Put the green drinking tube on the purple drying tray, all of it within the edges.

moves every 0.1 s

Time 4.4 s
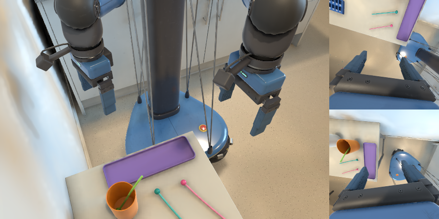C553 R460630354499599489438508578094e471594436 L539616332497599490453507588094e557582412

R500500500500500500460
R501501498500501499460
R502502496499502498460
R505503491498505496500
R508505486498508494460
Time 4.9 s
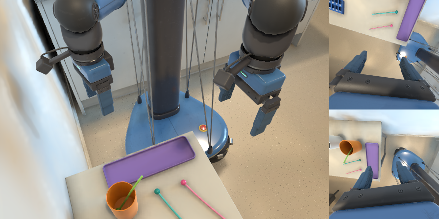C553 R462631351502599487443512581060e471594435 L539616332497599490453507588094e557582412

R511507481498510492473
R513508477497512490500
R514508475496513489500
R514508475496513489500
R514507475496513489500
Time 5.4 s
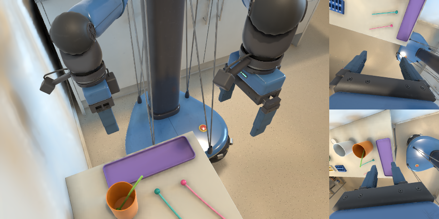C553 R469636337517596479467526591040e470595428 L539616332497599490453507588094e557582412

R514506475496513489500
R514506475496513489500
R514507475496513489500
R514508475496512489500
R514508475496513490500
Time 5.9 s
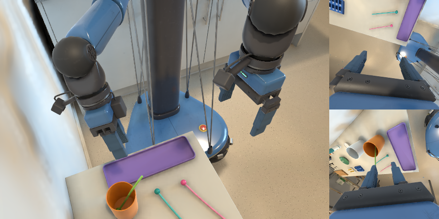C553 R477640323530589466496536593040e469596423 L539616332497599490453507588094e557582412

R513508477496512490500
R512507480496510491500
R508506486497508493500
R505505492498506496500
R503502496499503498500
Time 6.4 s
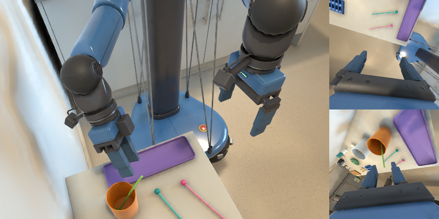C553 R481644315535583457516540590040e468596420 L539616332497599490453507588094e557582412

hold
R500500500
hold
hold
R501503498
R503507495
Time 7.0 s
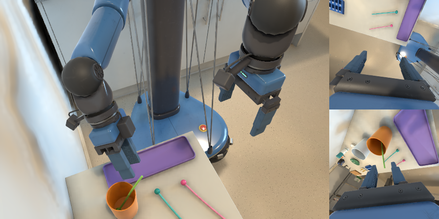C553 R482645314535583457516540590040e468596420 L539616332497599490453507588094e557582412

R506513492
R508517490500500500480
R507516491
R505511494
R503505497
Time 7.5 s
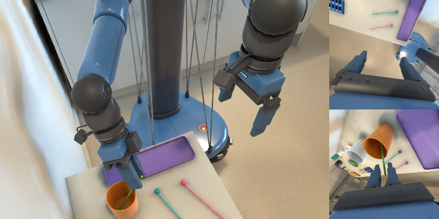C553 R485652310535583457516540590020e468596415 L539616332497599490453507588094e557582412

R501501499
hold
R500500500500500500480
hold
hold
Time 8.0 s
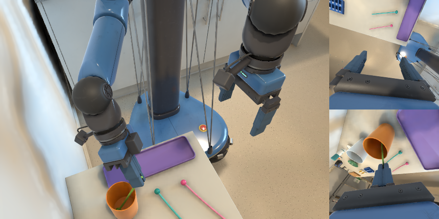C553 R485653309535583457516540590004e468596414 L539616332497599490453507588094e557582412

hold
hold
hold
R498499500
R497498499
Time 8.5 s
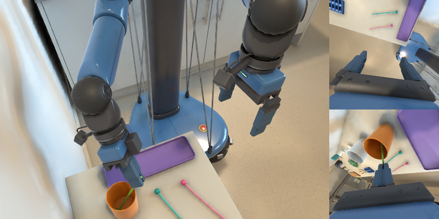C553 R485652309535583457516540590004e468596414 L539616332497599490453507588094e557582412

R495494497
R493490496499500502500
R493483496497500504500
R494475496496500505500
R495467497496500507500
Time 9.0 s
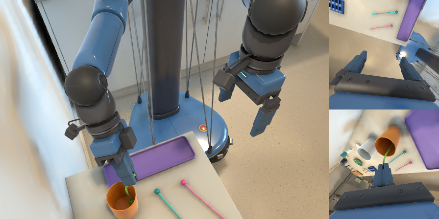C553 R481643307530583453513545588004e468596415 L539616332497599490453507588094e557582412

R496462499496500510500
R499459504496500512500
R501459510496499512500
R501466517497499512500
R500477524498500513500
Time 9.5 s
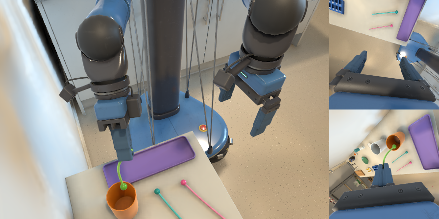C553 R481623313511585448501552585004e468596419 L539616332497599490453507588094e557582412

R499491529499499513500
R498504532500499512500
R498518531501499512500
R499528527501499512500
R500535520502499511500
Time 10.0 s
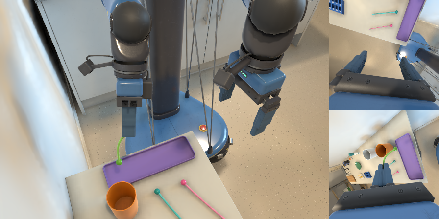C553 R481631329491585449487550585004e464595433 L539616332497599490453507588094e557582412

R500536514503500510500
R500532509503500508500
R500526505502499506500
R501518502502499504500
R501510501
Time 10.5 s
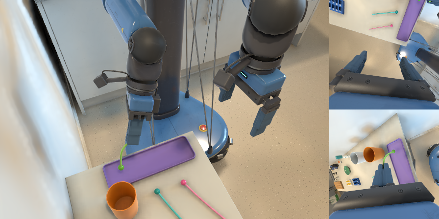C553 R481645332481586452481544588004e462594434 L539616332497599490453507588094e557582412

R500504501
R500501501500500500500
hold
hold
hold
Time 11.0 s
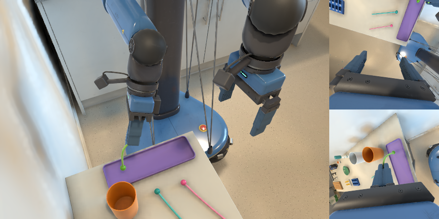C553 R481646332481586453481544588004e462594434 L539616332497599490453507588094e557582412

hold
R500504500
R501509500
R504515502
R509518504
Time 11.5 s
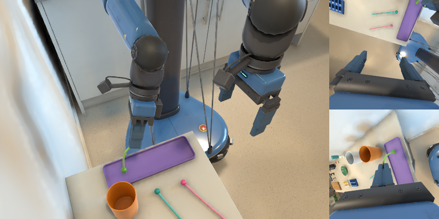C553 R482651333481586453481544588004e461594434 L539616332497599490453507588094e557582412

R517518508
R524517511
R528521512
R528527512
R525531511
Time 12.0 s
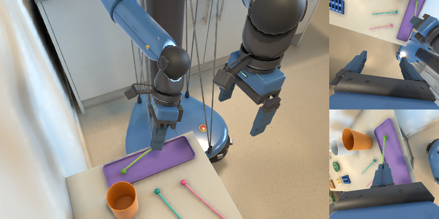C553 R496663338481586452481544588004e460595429 L539616332497599490453507588094e557582412

R520532509
R514530507
R509526505
R505517503
R502509501
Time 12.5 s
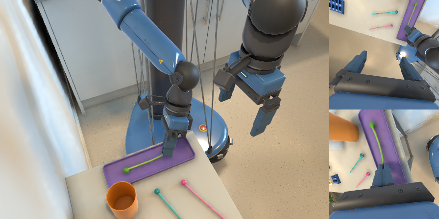C553 R502677341481586452481544588004e463596424 L539616332497599490453507588094e557582412

R501504501
hold
hold
hold
hold
R500500500500500500510
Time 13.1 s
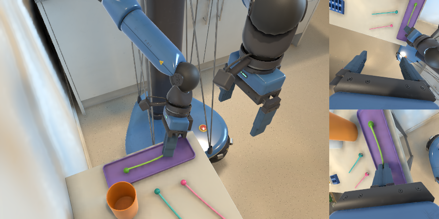C553 R502678341481586453481544588004e463596423 L539616332497599490453507588094e557582412

hold
hold
hold
hold
hold
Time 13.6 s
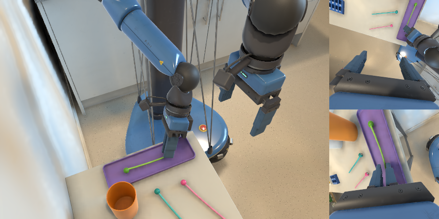C553 R502678341481586453481544588014e463596423 L539616332497599490453507588094e557582412

R500497501
R500492503
R501483507500500500540
R501474511500500500540
R500468513500500500540
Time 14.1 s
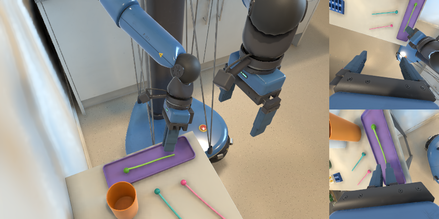C553 R502670344481586453481544588014e460595426 L539616332497599490453507588094e557582412

R499466514500500500540
R499471512500500500540
R499480508500500501540
R499490504500501501540
R500496501500501500540
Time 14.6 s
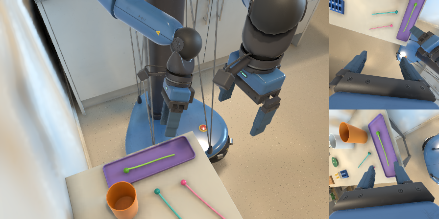C553 R502657349481586453481544588054e455594430 L539616332497599490453507588094e557582412

hold
hold
hold
hold
hold
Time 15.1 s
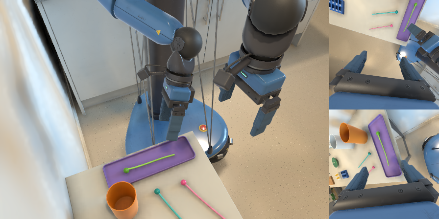C553 R502657349481586453481544588094e455594430 L539616332497599490453507588094e557582412

hold
hold
hold
hold
hold
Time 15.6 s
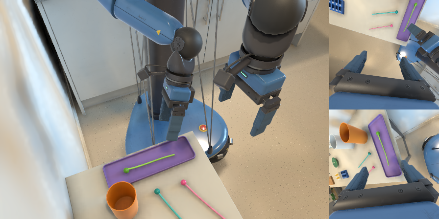C553 R502657349481586453481544588094e455594430 L539616332497599490453507588094e557582412

hold
hold
hold
hold
hold
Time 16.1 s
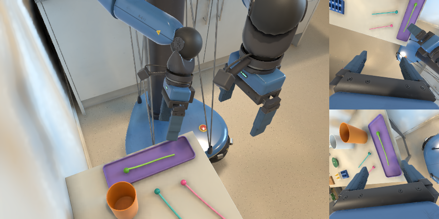C553 R502657349481586453481544588094e455594430 L539616332497599490453507588094e557582412

done
